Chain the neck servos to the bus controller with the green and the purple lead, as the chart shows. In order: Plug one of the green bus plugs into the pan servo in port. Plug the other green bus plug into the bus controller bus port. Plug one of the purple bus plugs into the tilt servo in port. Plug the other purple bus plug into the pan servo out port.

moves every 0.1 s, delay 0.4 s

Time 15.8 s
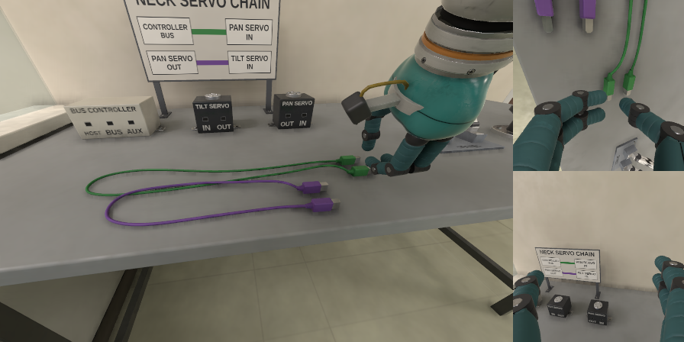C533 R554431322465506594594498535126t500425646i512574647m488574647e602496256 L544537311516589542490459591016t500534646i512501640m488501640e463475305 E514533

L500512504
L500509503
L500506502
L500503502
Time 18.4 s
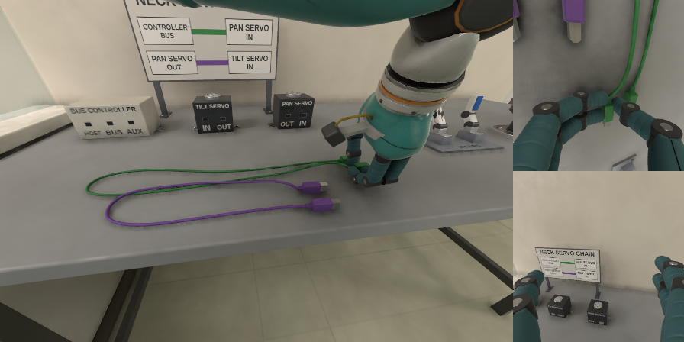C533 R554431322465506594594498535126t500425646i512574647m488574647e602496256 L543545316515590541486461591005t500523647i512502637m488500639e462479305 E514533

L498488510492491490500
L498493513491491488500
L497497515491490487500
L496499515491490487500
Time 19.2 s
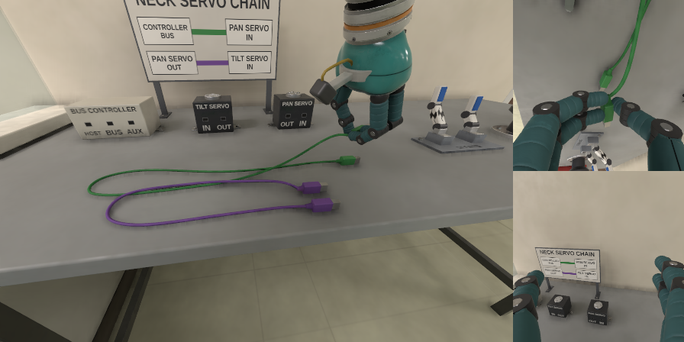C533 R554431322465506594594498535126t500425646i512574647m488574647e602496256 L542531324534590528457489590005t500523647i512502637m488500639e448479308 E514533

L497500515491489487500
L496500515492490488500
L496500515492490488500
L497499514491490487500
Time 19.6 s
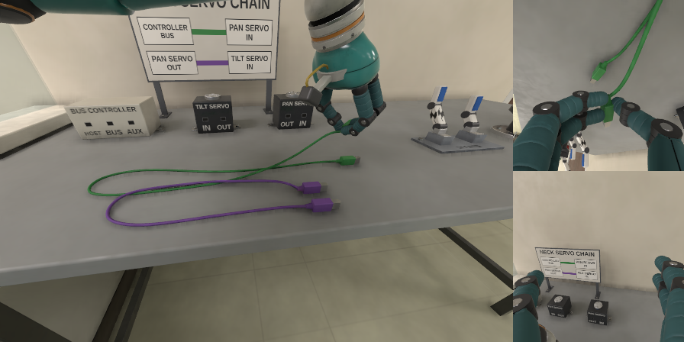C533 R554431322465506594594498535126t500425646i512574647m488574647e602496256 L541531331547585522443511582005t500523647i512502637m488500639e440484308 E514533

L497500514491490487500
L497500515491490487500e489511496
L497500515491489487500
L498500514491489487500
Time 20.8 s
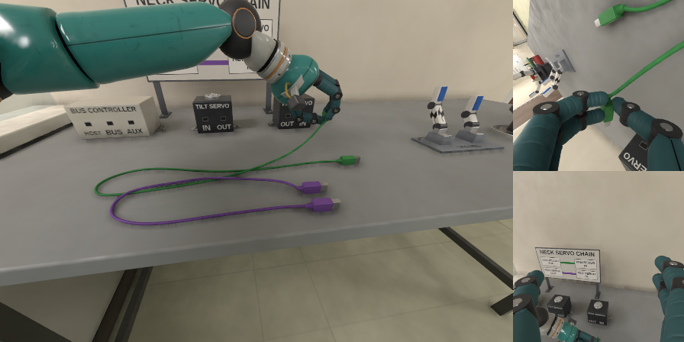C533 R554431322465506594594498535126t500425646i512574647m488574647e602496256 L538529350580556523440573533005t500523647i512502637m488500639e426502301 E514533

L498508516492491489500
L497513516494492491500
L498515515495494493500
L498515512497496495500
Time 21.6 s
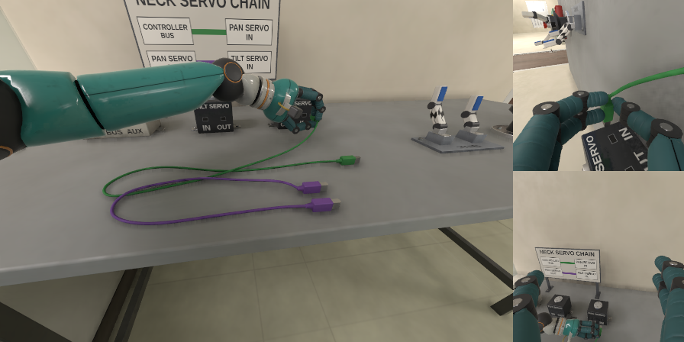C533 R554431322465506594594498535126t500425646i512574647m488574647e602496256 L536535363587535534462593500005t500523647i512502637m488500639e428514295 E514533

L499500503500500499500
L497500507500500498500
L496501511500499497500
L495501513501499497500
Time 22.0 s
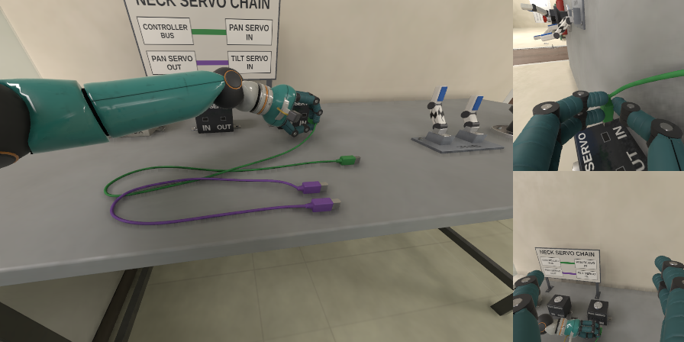C533 R554431322465506594594498535126t500425646i512574647m488574647e602496256 L535537365587534536464593499005t500523647i512502637m488500639e430516294 E514533

L497500510
L499500506
L500499504
L500500503
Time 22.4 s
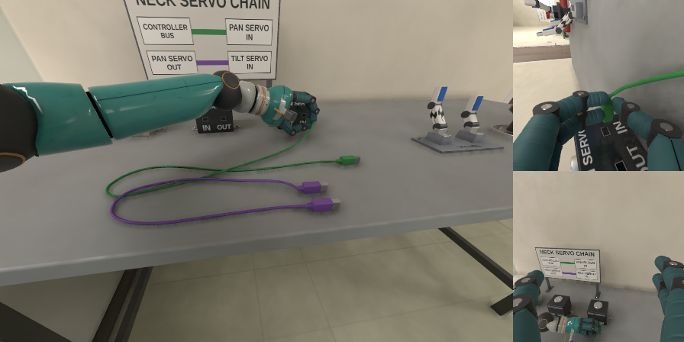C533 R554431322465506594594498535126t500425646i512574647m488574647e602496256 L534537368588531536467594498005t500523647i512502637m488500639e431516293 E514533

L500500503
L500501503
L500500503
L500500503
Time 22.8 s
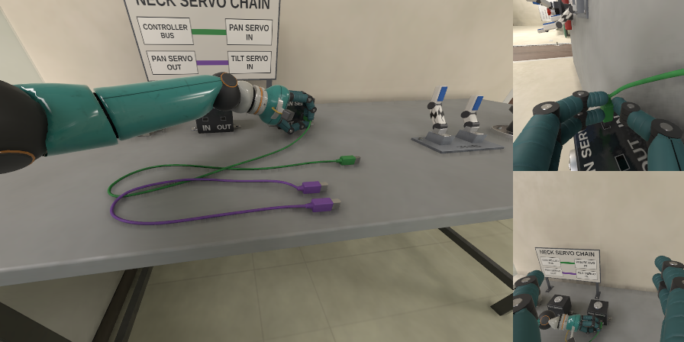C533 R554431322465506594594498535126t500425646i512574647m488574647e602496256 L534537371588530537468595499005t500523647i512502637m488500639e433516293 E514533

L499500504
L499500505
hold
hold
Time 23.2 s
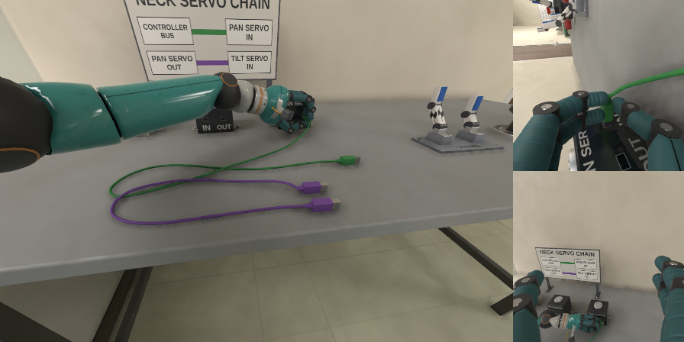C533 R554431322465506594594498535126t500425646i512574647m488574647e602496256 L534537372588530537468595499005t500523647i512502637m488500639e434516294 E514533

hold
L498500506
L498500508
L498500509
L497500510
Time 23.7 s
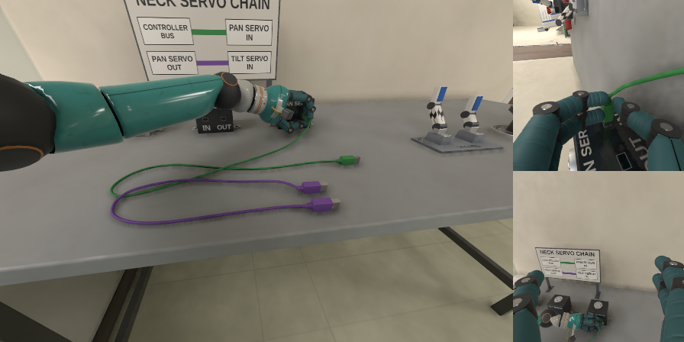C533 R557434317464506593593498536126t500425646i512574647m488574647e606499252 L536540368588530537468595498005t500523647i512502637m488500639e438519288 E514533

L496500511
L496500513
L495499515
L496499513
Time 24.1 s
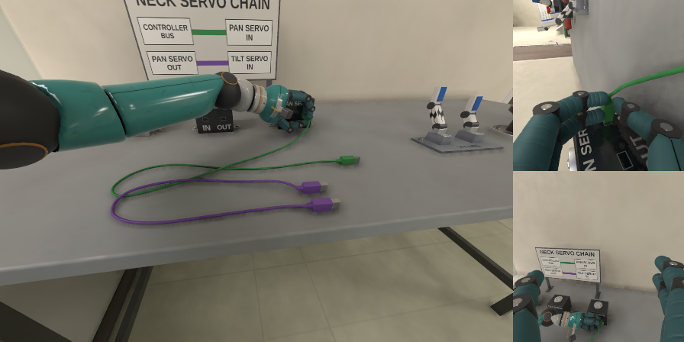C533 R557434317464506593593498536126t500425646i512574647m488574647e606499252 L536540369588531537468595498005t500524647i512502637m488501639e439518288 E514533

Li500505499m500505498
L496500511501498500500i500507499m500507498
L497500507i500510498m500510497
L499500503
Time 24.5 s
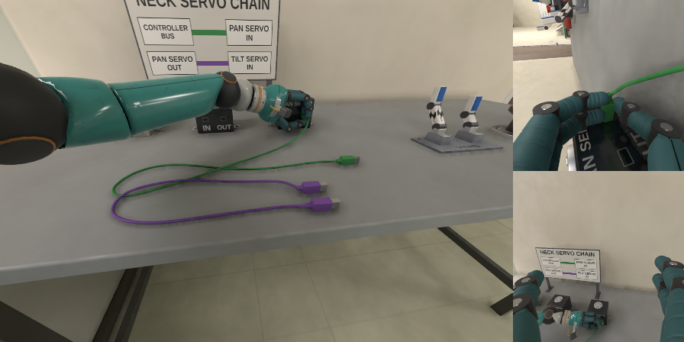C533 R557433317464506593593498536126t500425646i512574647m488574647e606499252 L535540371588531536468595498005t500524647i512503636m488501638e441517289 E514533

L500500500i500511496m500512495
L500501497i500513493m500514493
L501501497
hold
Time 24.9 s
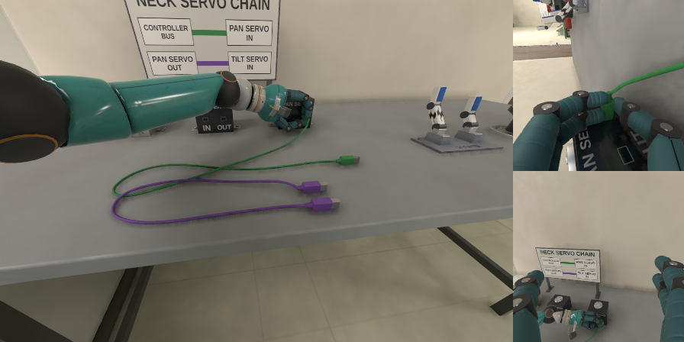C533 R557433317464506593593498536126t500425646i512574647m488574647e606499252 L535540371588531536468595497005t500524647i512503638m488501639e441517289 E514533

hold
Lt500517499i500497503m500498500
Lt500516499i500495504m500496500
Lt500515498i500493505m500495500
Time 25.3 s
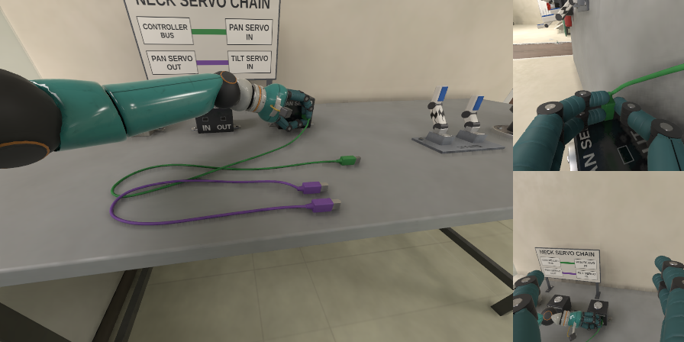C533 R554431322465506594594498535126t500425646i512574647m488574647e602496256 L533537375588530537468595499005t500525647i512504639m488502640e436515294 E514533

Lt500511499i500493504m500495501
Lt500502500i500499500m500499501
Lt500497501i500503498m500502501
Lt500495501i500505497m500503500
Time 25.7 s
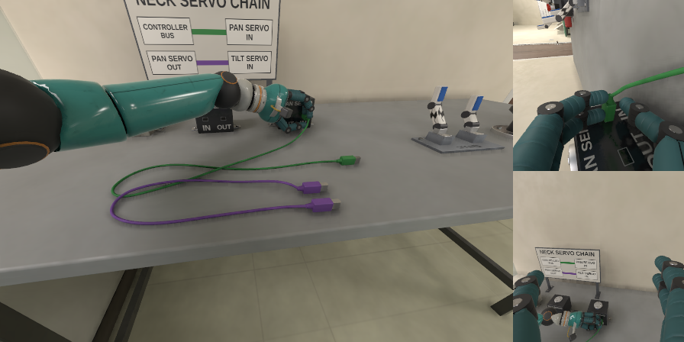C533 R554431322465506594594498535126t500425646i512574647m488574647e602496256 L533537375588530537468595499019t500537647i512501642m488500640e436515294 E514533

hold
Li500502498m500502499
Lm500504498
Li500502497m500505498
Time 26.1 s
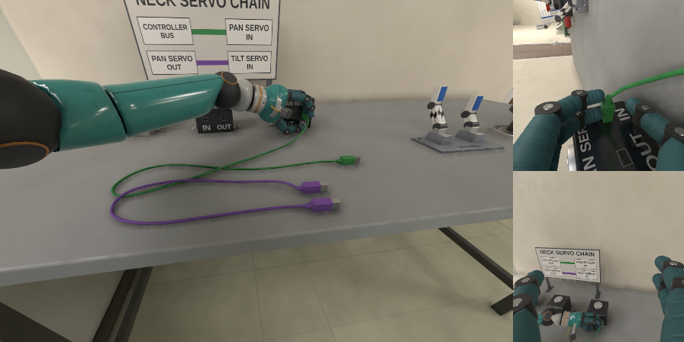C533 R554431322465506594594498535126t500425646i512574647m488574647e602496256 L533537375588531537468595499024t500540646i512500642m488498641e436515294 E514533

Lm500506497
L499500500
L496500499
L492500497i500500501m500504498
L487497493501501502500i500499502m500503498e480499500
L485493489502503503500m500501499e474496501
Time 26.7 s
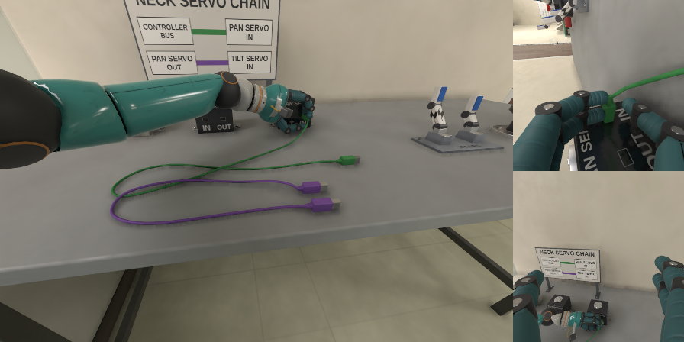C533 R554431322465506594594498535126t500425646i512574647m488574647e602496256 L533537375588530537468595499018t500537647i512503639m488501640e436515294 E514533

L487487486504505505500i500499501m500498500e475492502
L491483483506507508500m500497501
L495480481508508511500i500499500m500497502
L498481480508510513500
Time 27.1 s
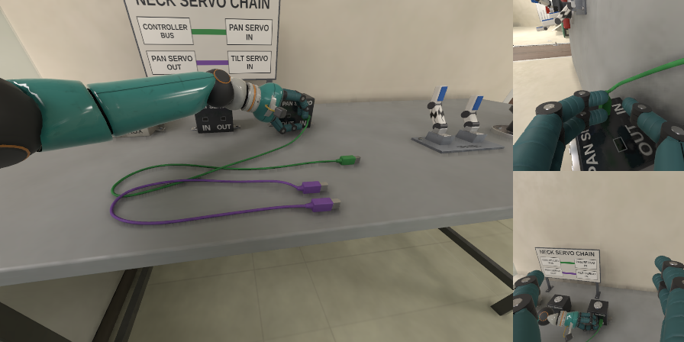C533 R554431322465506594594498535126t500425646i512574647m488574647e602496256 L529536372588532536466594500017t500537647i512502640m488504639e431515294 E514533

L499481481508510513500m500499501
L501484482509510513500
L503489482509511513500
L505492483509511513500
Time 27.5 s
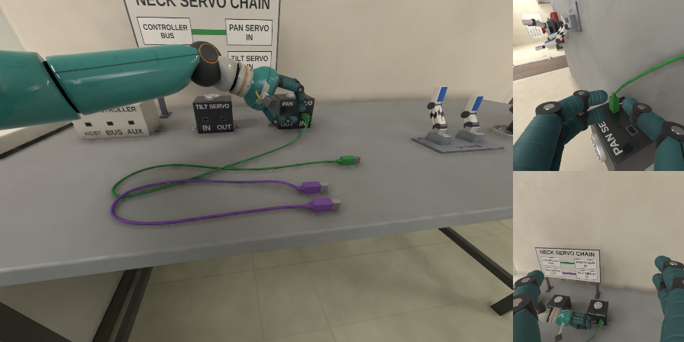C533 R554431322465506594594498535126t500425646i512574647m488574647e602496256 L526529365586540530454588513019t500537647i512502641m488501640e421510296 E514533

L506496484509510513500
L507499484508510513500
L508501485508510513500
L509501485509510513500
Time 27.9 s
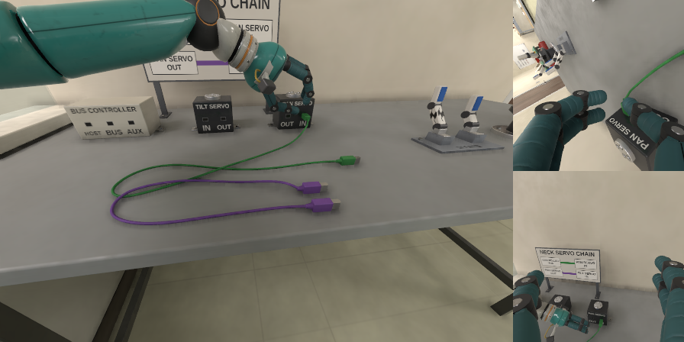C533 R554431322465506594594498535126t500425646i512574647m488574647e602496256 L526523356581553523442574533019t500537647i512501641m488501640e418501300 E514533

L509502485509510513500
L508502485509510513500
L508502485509510513500
L509502485508510513500
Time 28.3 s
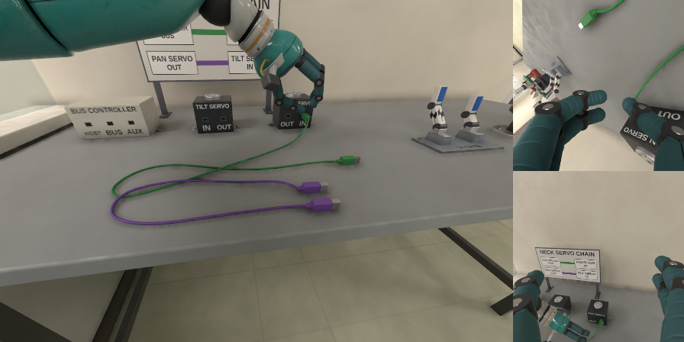C533 R554431322465506594594498535126t500425646i512574647m488574647e602496256 L529523349573566520435556551019t500537647i512501641m488501640e420495303 E514533

L509502484508510513500
L509502484509510513500
L508501485509510513500
L508501485509510513500
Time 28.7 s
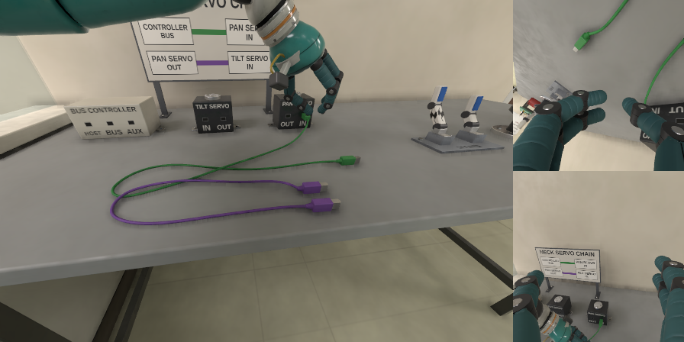C533 R554431322465506594594498535126t500425646i512574647m488574647e602496256 L532524343562576520435535568019t500537647i512501641m488501640e426489306 E514533

L509502484509510513500
L509503484509510513500
L509502484508510513500
L509502484509510513500
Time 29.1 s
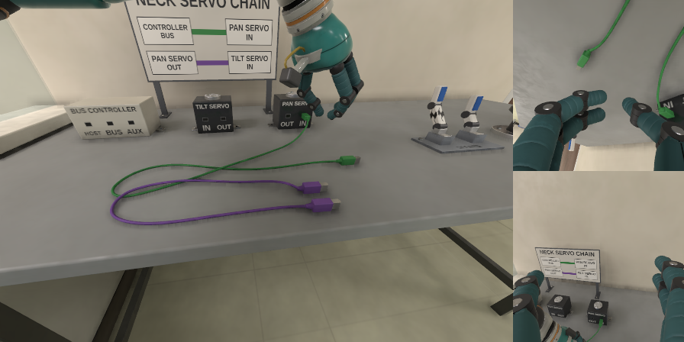C533 R554431322465506594594498535126t500425646i512574647m488574647e602496256 L536525336549584522442512581019t500537647i512501641m488501640e433484308 E514533

L508502484509510513500
L508503484509510513500
L508505486509509512500
L507508487508509512500
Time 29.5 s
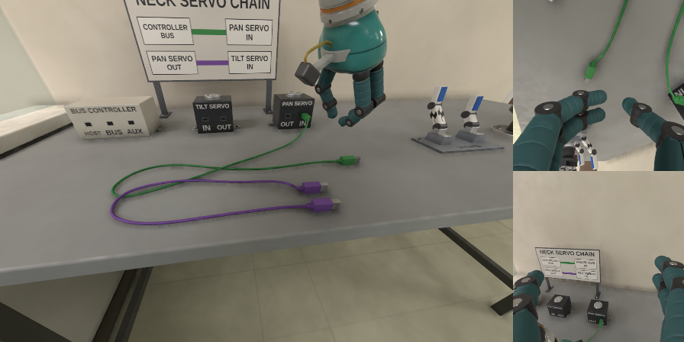C533 R554431322465506594594498535126t500425646i512574647m488574647e602496256 L539526329535589527455491589019t500537647i512501641m488501640e443478308 E514533

L506514490507509511500
L504519493507508510500
L502518497505505507500
L500513499503503504500
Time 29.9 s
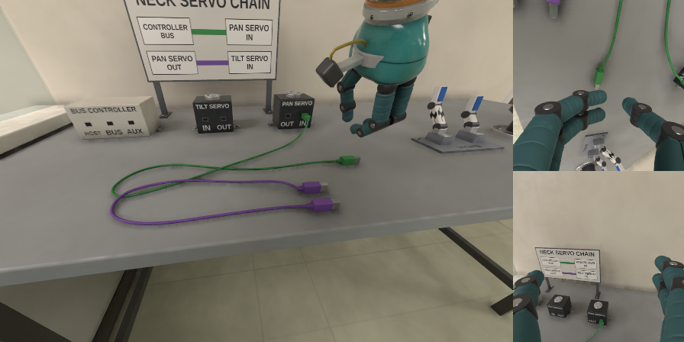C533 R554431322465506594594498535126t500425646i512574647m488574647e602496256 L542528323523591536473471592019t500537647i512501641m488501640e453474308 E514533

L500507500
L500502500
hold
hold
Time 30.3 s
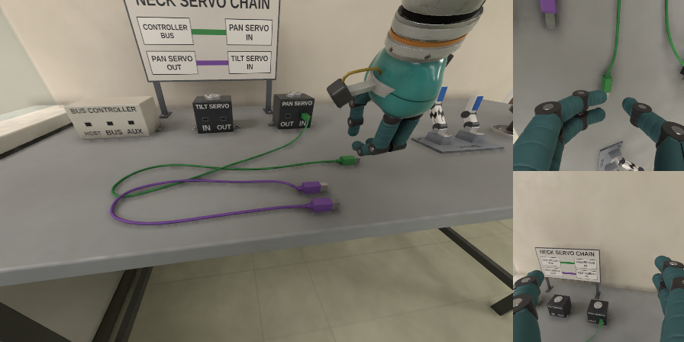C533 R554431322465506594594498535126t500425646i512574647m488574647e602496256 L543535320515590542486460591019t500537647i512501641m488501640e461474306 E514533

L499504503500500501500
L498509505
L497513508
L496516510e496505501
L497516509
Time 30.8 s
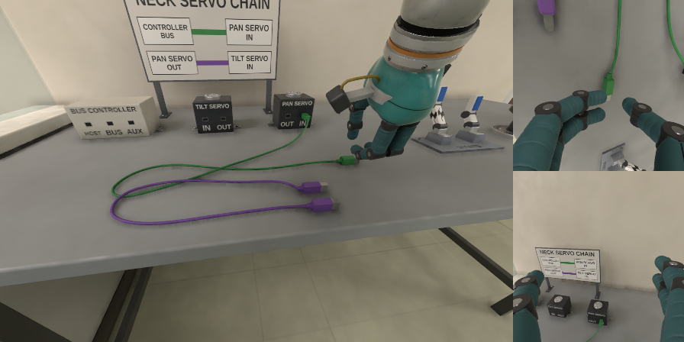C533 R554431322465506594594498535126t500425646i512574647m488574647e602496256 L543537321515589542488459591019t500537647i512501641m488501640e461475305 E514533

L498514506
L499512504
L500510503
L500506502
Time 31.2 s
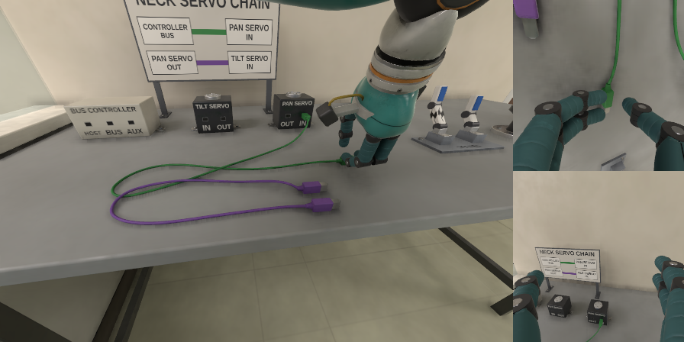C533 R554431322465506594594498535126t500425646i512574647m488574647e602496256 L542543324514590542488459591019t500537647i512501641m488501640e460477305 E514533

L500503501
Li500498501
Li500496502
Li500495503
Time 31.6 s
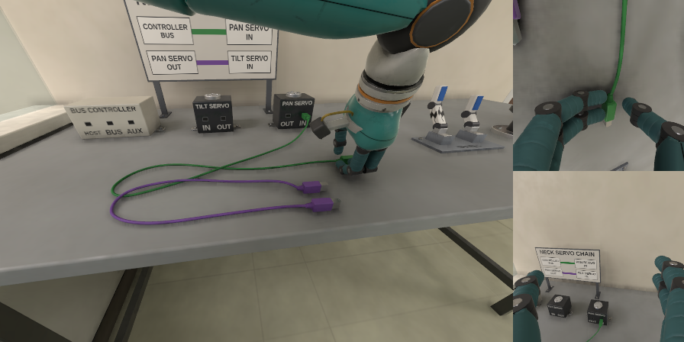C533 R554430322465506594594498535126t500425646i512574647m488574647e602496256 L542547326514590542488459591019t500537647i512502640m488501640e460480305 E514533

Li500493504
Lt500486499i500495503m500503497
Lt500481499i500497502
Lt500477496i500504495
Lt500477494i500505494m500502498
Lt500475491i500507494m500505497
Lt500474489i500510492m500508496
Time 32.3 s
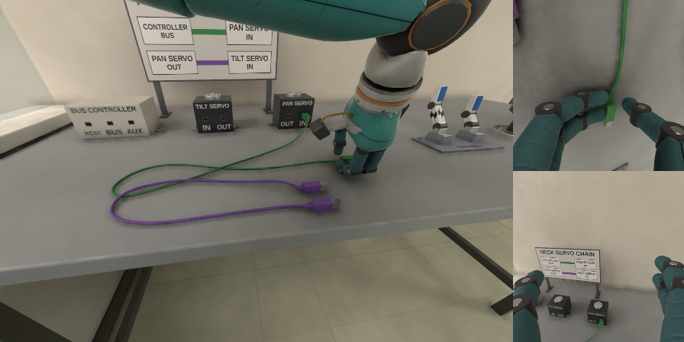C533 R554431322465506594594498535126t500425646i512574647m488574647e602496256 L542548326514590542488459591016t500535647i512502639m488501640e460480305 E514533

Lt500473488i500513490m500512494
Li500515489m500513493
hold
hold
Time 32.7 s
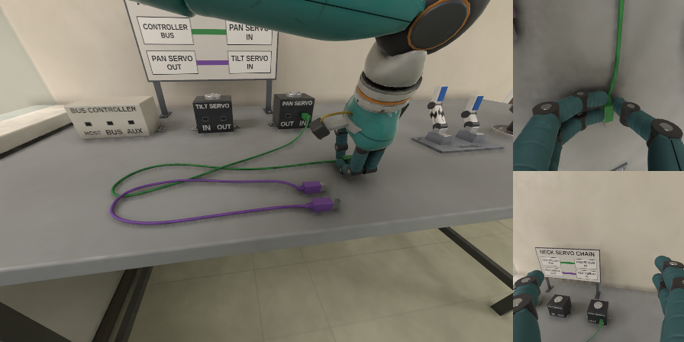C533 R554431322465506594594498535126t500425646i512574647m488574647e603496256 L542547326514589543488459590005t500523647i512502638m488500639e460480305 E514533

L500498499499500499500
L499492499498499498500
L498481500497497497500
L495474501496496495500
L490474501495495494500
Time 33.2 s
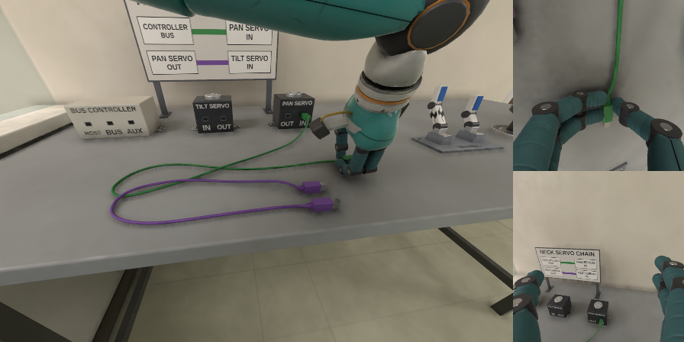C533 R554431322465506594594498535126t500425646i512574647m488574647e603496256 L542547326514589543488459590005t500522646i512501638m488500639e460480305 E514533

L484478502495494493500
L478483503494493491500
L472488503493493490500
L465493504492492489500
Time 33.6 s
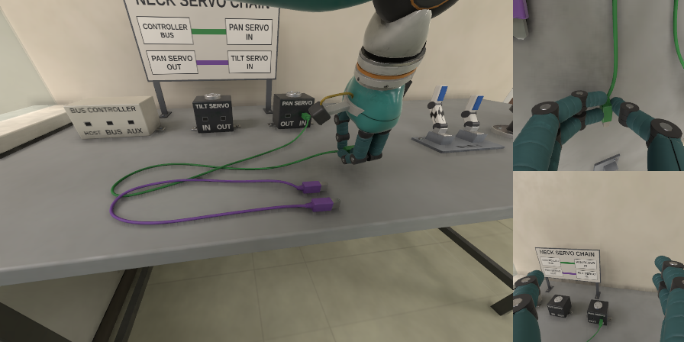C533 R554430322465506594594498535126t500425646i512574647m488574647e602496256 L541540326517590539483463591005t500522646i512501638m488499640e456477307 E514533

L460496504492491488500
L457499505491490488500
L456500505491491488500
L456500505491491488500e443502484
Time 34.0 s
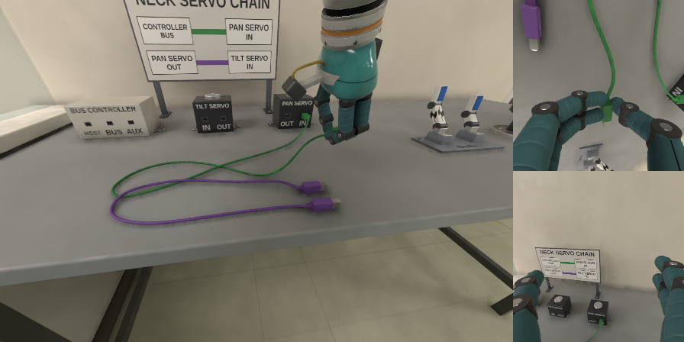C534 R553431320465506594594498535126t500425646i512574647m488574647e601497254 L530533325525591533469475592005t500522646i512501638m488499640e440477307 E514533

L456499504491490488500e445499480
L456499504491490488500
L456501504491491488500
L456501505491491488500
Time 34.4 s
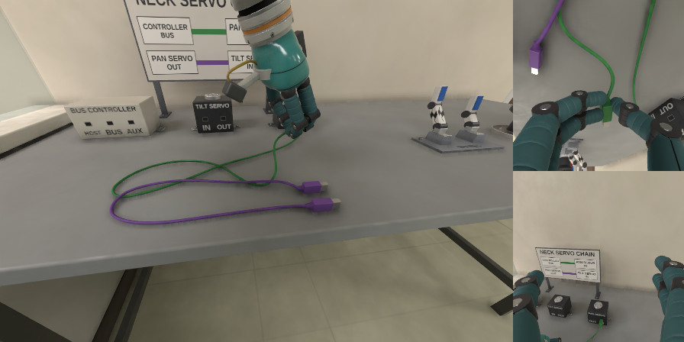C533 R554430322465506594594498535126t500425646i512574647m488574647e603496256 L513531329538589526453494588005t500522646i512501638m488499640e417479306 E514533

L456500505492491487500
L456500504492491487500
L456500504491491488500
L456500504491491488500
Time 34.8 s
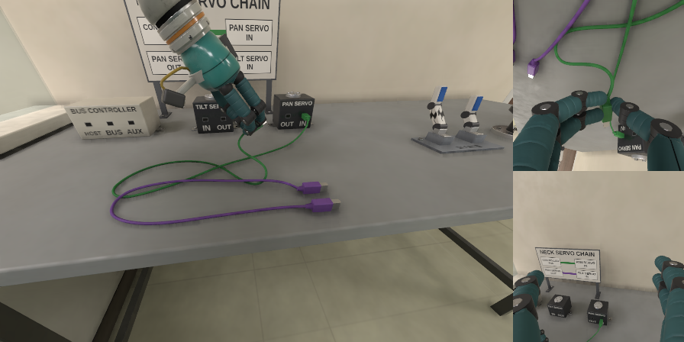C533 R554431322465506594594498535126t500425646i512574647m488574647e602496256 L494531331550584521441515579005t500522646i512501638m488499640e393479296 E514533

L457500504491490488500
L457500504491490488500
L456500504492491487500e483492474
L457500504492491487500
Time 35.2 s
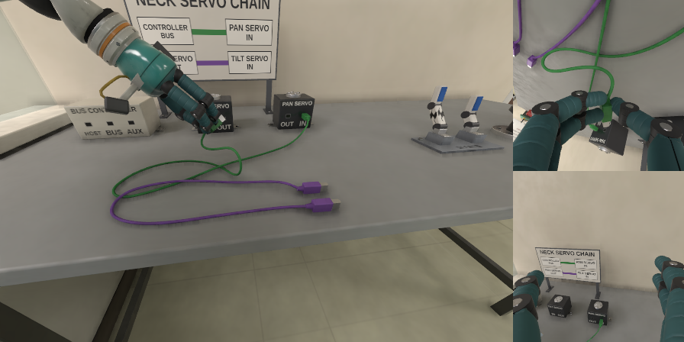C533 R554431322465506594594498535126t500425646i512574647m488574647e602496256 L475531333563576519436537567005t500522646i512501638m488499640e376476281 E514533

L457500504491491488500
L457500504491491487500e489510477
L457500504491491487500e490519477
L457501503491490488500e491526475
